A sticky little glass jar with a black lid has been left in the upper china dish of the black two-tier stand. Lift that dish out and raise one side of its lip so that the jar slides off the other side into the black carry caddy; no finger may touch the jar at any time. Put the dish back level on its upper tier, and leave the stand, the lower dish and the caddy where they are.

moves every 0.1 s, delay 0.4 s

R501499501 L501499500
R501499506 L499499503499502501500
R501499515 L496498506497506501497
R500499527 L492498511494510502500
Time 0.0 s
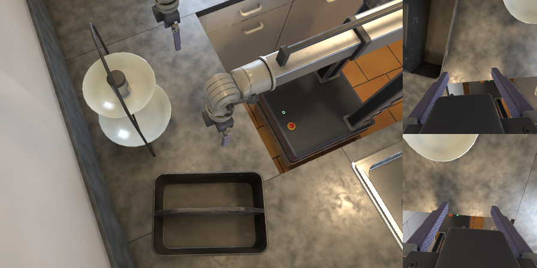C572 R475708399500600500459500591080e498645409 L509708321500600500459500591080e532645331

R499499536 L488497514492514503492
R499499542 L486496516490516504500
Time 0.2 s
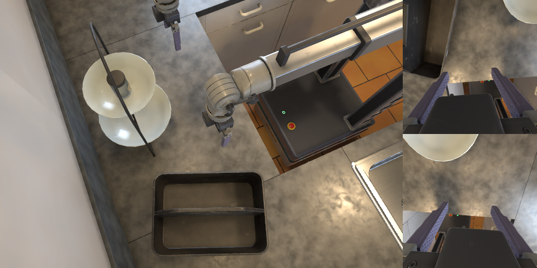C572 R475708399500600500459500591080e498645410 L509708321500600500460500592080e532645332

R500499543 L486496516490517504494
R500499538 L485495517490517504500
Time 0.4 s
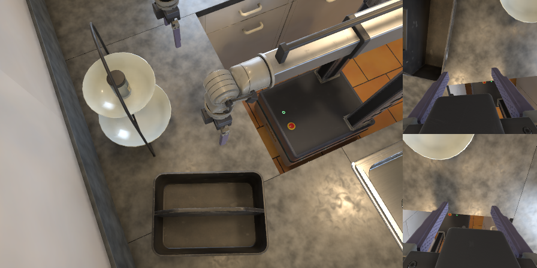C572 R475708404500600500459500591080e498645414 L507708323499600496466503594077e532645335

R500499529 L485494516490517504496
R500499518 L485494517491516504500
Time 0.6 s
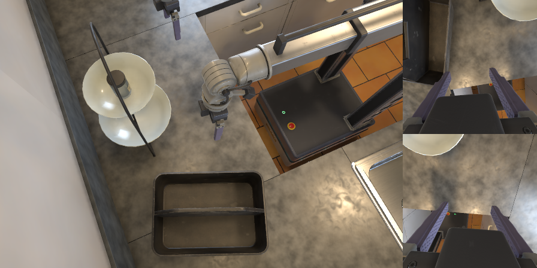C572 R474708410500600500459500591080e498645418 L505708325496600491475507596072e531645338

L485493517491516503497
L484492516490516503500
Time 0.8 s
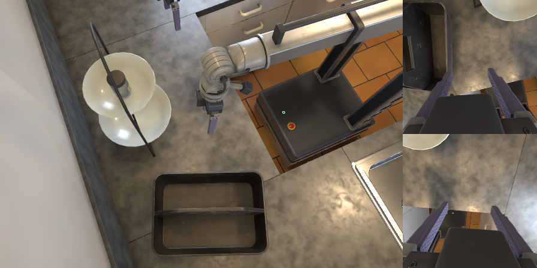C572 R474708421500600500459500591080e498645429 L501707329491598483489516598066e531645348

L484491517490517504500
L485491518491517504500
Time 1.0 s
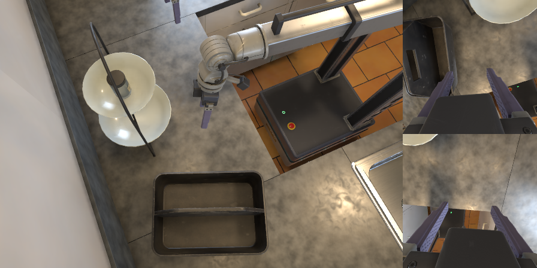C572 R474708425500600500459500591080e498645432 L498706333486597478500522598062e531645354

L484490519491517504500
L483490518491516504500
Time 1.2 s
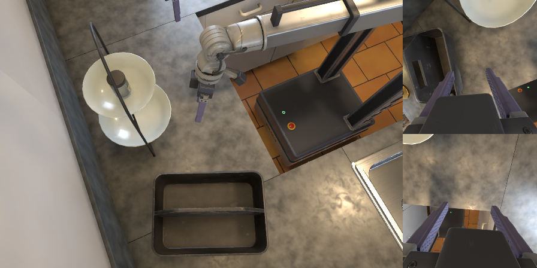C572 R474708425500600500459500591080e498645433 L495705336483595474508527596059e530645356

L484489519491516504500
R501499500 L484489519490517504500
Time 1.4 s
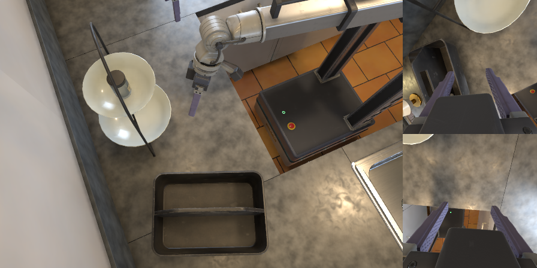C572 R474708425500600500459500591080e498645432 L491703339477593470519534592059e530645362

L484488520490517504500
L484488519491516504500
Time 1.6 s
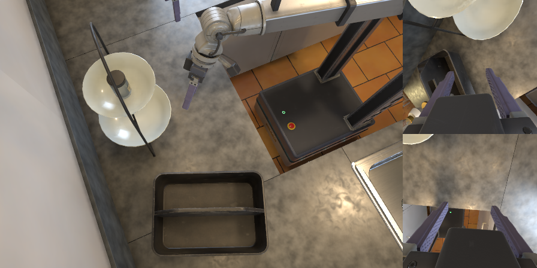C572 R474708425500600500459500591080e498645432 L487701344469589467531542585059e531645369

L484488520491517504500
L484487520491517504500
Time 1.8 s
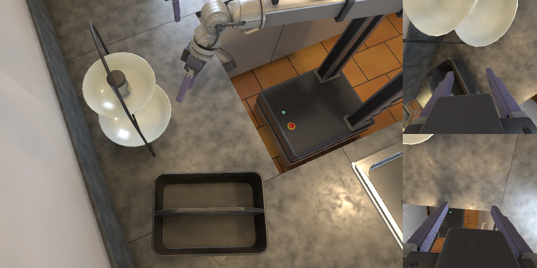C572 R474708425500600500459500591080e498645432 L483699348463586465540549577059e532645374

L483487521490517504500
L484487521490516504500
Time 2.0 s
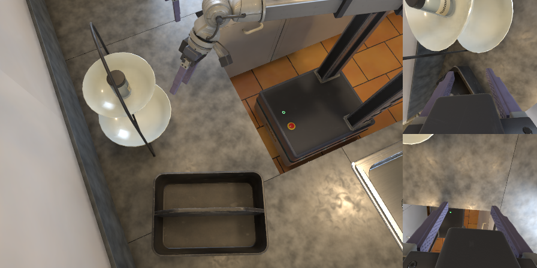C572 R474708425500600500459500591080e498645432 L480697352456582464547555569059e532645378

L484487521491516504500
L486488519492514504500
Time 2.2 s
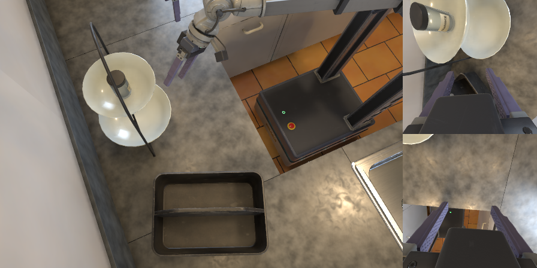C572 R474708425500600500459500591080e498645432 L476695356450579465554561559059e533645381

L489490515494511503500
L495494509496507502500
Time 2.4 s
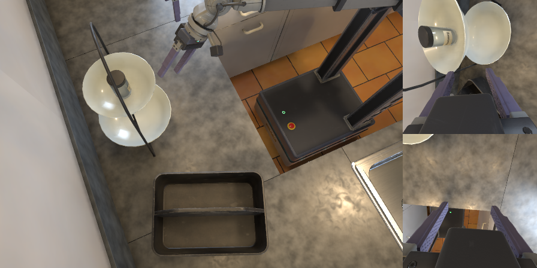C572 R474708426500600500459500591080e498645432 L472692361444575465559566547059e533645384

hold
L500498501
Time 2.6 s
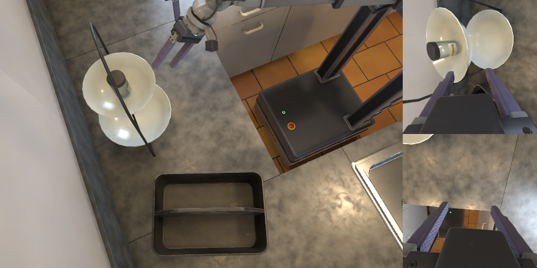C572 R474708426500600500459500591080e498645432 L470691364439572467561569539059e533645386

hold
hold
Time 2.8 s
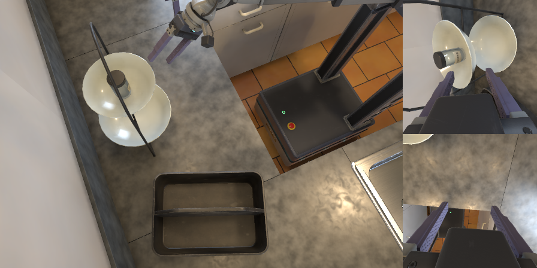C572 R474708426500600500459500591080e498645432 L468689367436570468562571532059e533645388

hold
hold
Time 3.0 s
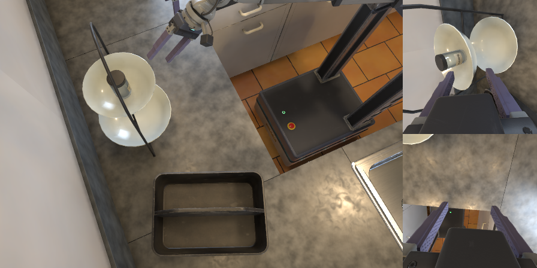C572 R474708426500600500459500591080e498645432 L467689367435570469562572530059e533645388

L502499499
L503498499
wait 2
L501499500
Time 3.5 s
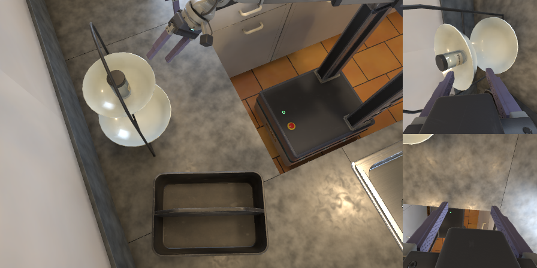C572 R474708426500600500459500591080e498645432 L467689367435569469562572531059e533645388

hold
L501500500
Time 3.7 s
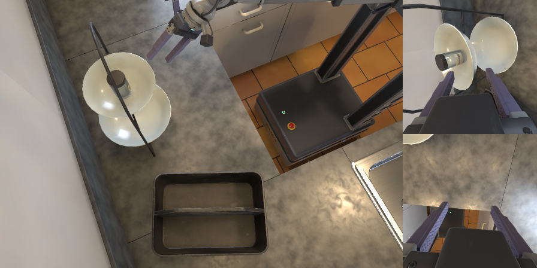C572 R474708426500600500459500591080e498645432 L468689367435569469562572531059e534645388

R501504500e500505500 L501504500e500505500
R501509500e500511500 L501509500e500511500
R501512500e500513500 L501512500e500513500
R501508500e501509500 L501508500e500509500
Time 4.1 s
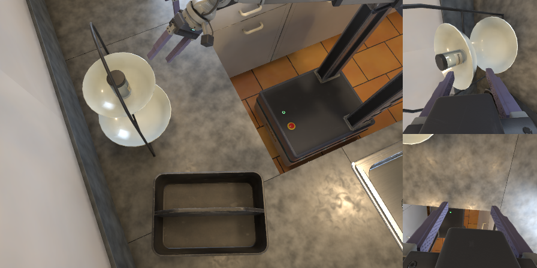C572 R474708426500600500459500591080e498645432 L468689367435569469562572531059e533645388

hold
hold
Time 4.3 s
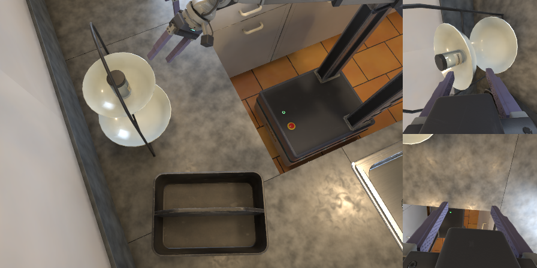C572 R474709426500600500459500591080e498646432 L468689367435569469562572531059e533646388

L497502497501500498496
L491507494502500495488
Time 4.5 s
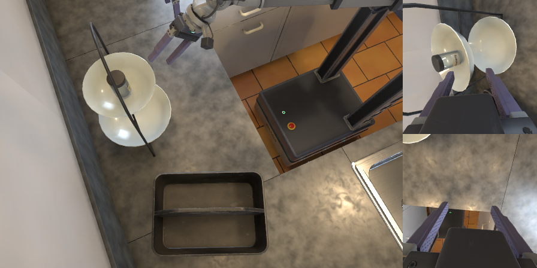C572 R474712426500600500459500591080e498649432 L468693367435569469562572531059e533649388

L485512492504500492500
L483516491505500490479
